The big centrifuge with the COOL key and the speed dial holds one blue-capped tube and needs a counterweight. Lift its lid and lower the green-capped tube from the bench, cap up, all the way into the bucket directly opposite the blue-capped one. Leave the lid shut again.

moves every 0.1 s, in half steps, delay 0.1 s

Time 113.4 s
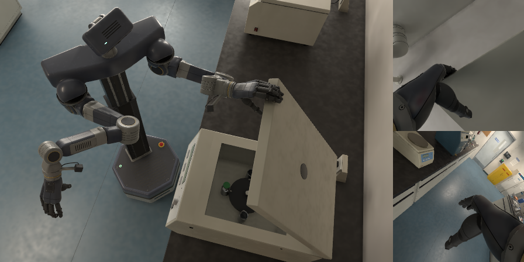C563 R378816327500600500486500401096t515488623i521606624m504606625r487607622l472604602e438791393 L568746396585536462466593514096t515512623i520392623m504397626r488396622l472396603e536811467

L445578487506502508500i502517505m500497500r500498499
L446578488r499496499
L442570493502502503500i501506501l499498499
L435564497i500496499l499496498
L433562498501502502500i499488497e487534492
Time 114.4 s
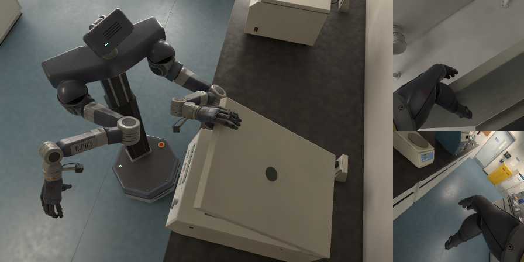C563 R379816327500600500486500401096t515488623i521606624m504606625r487607622l472604602e438791393 L537784391583539460465592517096t515513623i521394624m504394626r487393622l472395602e528834464

L458568491499502498500e480534507
L460568493500500497500e479536508
L461568495500500497500e477538510
L465570497499500498500e478538514
L470572497499500498500e480536517
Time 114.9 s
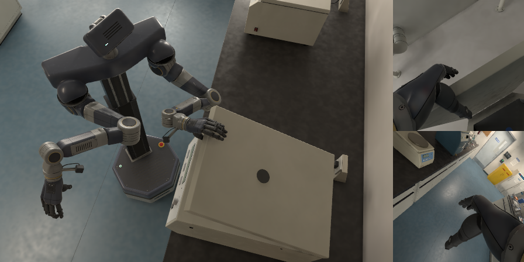C563 R379816327500600500486500401096t515488623i521606624m504606625r487607622l472604602e438791393 L526803388583537458467593517096t515513622i521394624m504394626r487393622l472395602e522844466

L474572499499500498500e480534520
L477572502499500498500t501498500e480532523
L478570501499500498500e481528522
L483568500t501497501e483524518
L488560501t501496501
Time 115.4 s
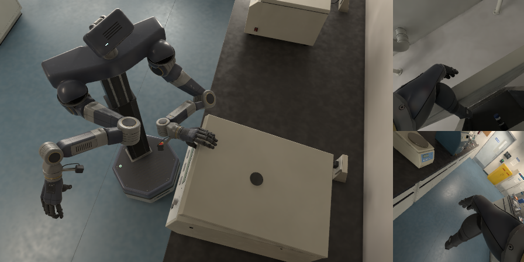C563 R379816326500600500486500401096t515488623i521606624m504606625r487607622l472604602e438791393 L519821388583534457469594516096t515512622i521394624m504394626r487393622l472395602e516853472

L491556502t501495502
L493552500t501495501
L487546500
L476534501504500509500
L462518506509500516500
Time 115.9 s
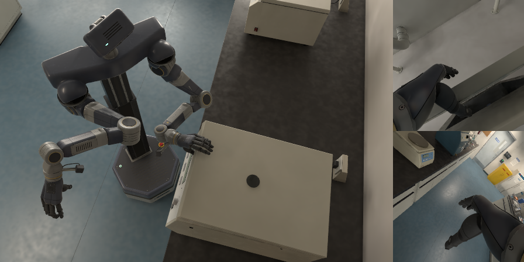C563 R379816327500600500486500401096t515488623i521606624m504606625r487607622l472604602e438791393 L516837388584534457469594515096t516509623i521394624m504394626r487393622l472395602e512859476

L454506509511500522500e460524480
L457504513512498526500e445534484
L466508515514500529500t499503500e438536494
L479514518516500531500t499504500e438534501
L489518518517500532500e455522497
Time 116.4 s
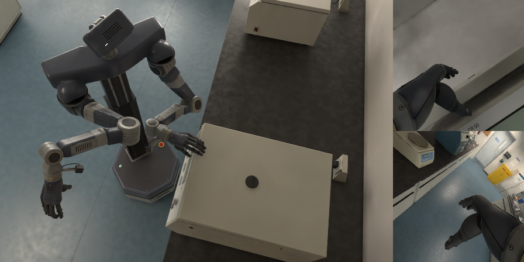C563 R379816326500600500486500401096t515488623i521606624m504606625r487607622l472604602e438791393 L505842391572558463448581526096t516510623i521394624m504394626r487393622l472395602e500866473

L493520518516500531500t499501500e473510490
L495520516513500528500e477508492
L494524512511500522500e476510501
L496524508508500514500e480508507
L498526504503500508500e487506512
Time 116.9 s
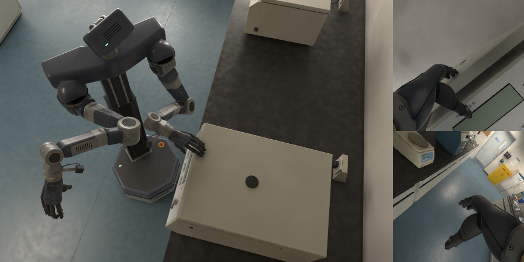C563 R379816326500600500486500401096t515488623i521606624m504606625r487607622l472604602e438791393 L503849394555578472430562536096t515512623i521394624m504393625r487393622l472395602e490870473

L500530503502500506500
L501534502504500505500i499503501
L503536500505500506500i499505502m500506501
L504536502i499507503m500508502r501503501
L506522501502498506500
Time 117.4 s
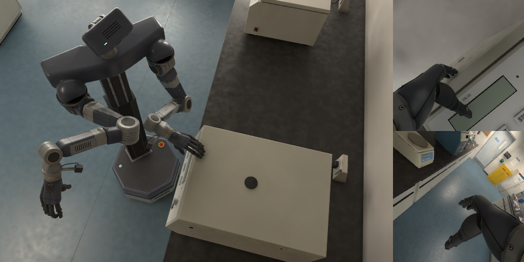C563 R378816327500600500486500401096t515488623i521606624m504606625r487607622l472604602e438791393 L502855395553580473429560537096t515512623i521393624m504391624r487392621l472395602e487872477

Lm500505502r500501500
Li500505502m500506502
Li500506502m500507502
L504502499m500508502r500502501
L504478492i500507503m500509502
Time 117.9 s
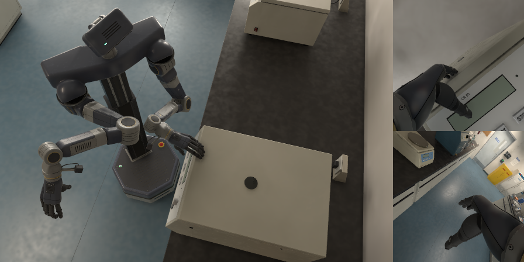C563 R378816326500600500486500401096t515488623i521606624m504606625r487607622l472604602e438791393 L502855395553580473428560536096t515512623i521392623m504390624r487392621l472395602e486873477

L502452483504502505500m500508502
L502424476501506502500i501502501m500503501r500499500e525470426
L502410476500508500500i500496499m500497499e507470427
L508406477500512500500m500495499e511466432
L514406475498516501500e526456435
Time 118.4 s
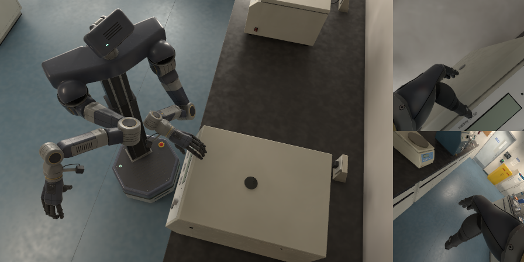C563 R379816326500600500486500401096t515488623i521606624m504606625r487607622l472604602e438791393 L503841389551582473428558540096t515512623i521398625m504398626r487393622l472395602e491867462

L518406474498518501500i500498499
L520408473500518500500
L520412473499518498500
L515422476499516498500
L511440484499512498500
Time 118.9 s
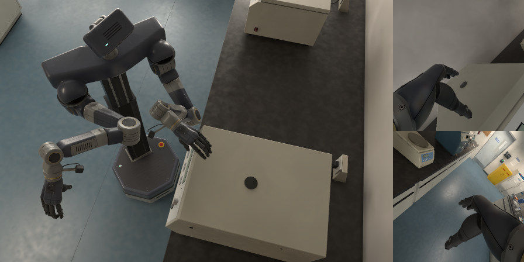C563 R379816326500600500486500401096t515488623i521606624m504606625r487607622l472604602e438791393 L508814380544582464436557552096t515512623i521399626m504394626r487393622l472395602e498852445

L504460492499508498500
L502482499
hold
hold
hold
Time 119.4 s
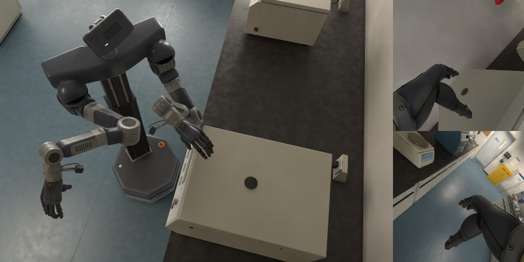C563 R379816326500600500486500401096t515488623i521606624m504606625r487607622l472604602e438791393 L509807378543582462439558555096t515512623i521399626m504394626r487393622l472395602e501846440

hold
hold
L501500504
hold
hold
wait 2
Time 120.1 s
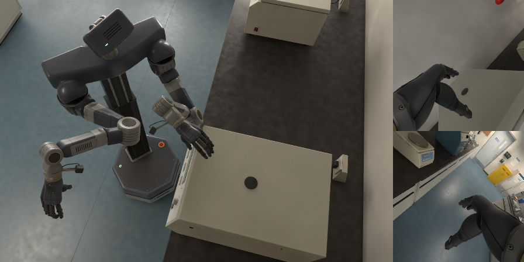C563 R379816326500600500486500401096t515488623i521606624m504606625r487607622l472604602e438791393 L509807378543582462439558555096t515512623i521399626m504394626r487393622l472395602e501846441

hold
hold
hold
hold
hold
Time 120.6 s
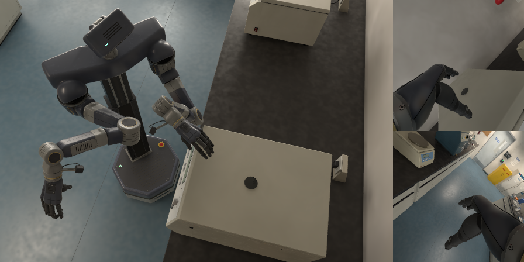C563 R379816326500600500486500401096t515488623i521606624m504606625r487607622l472604602e438791393 L509807378543582462439558555096t515512623i521399626m504394626r487393622l472395602e501846441

done
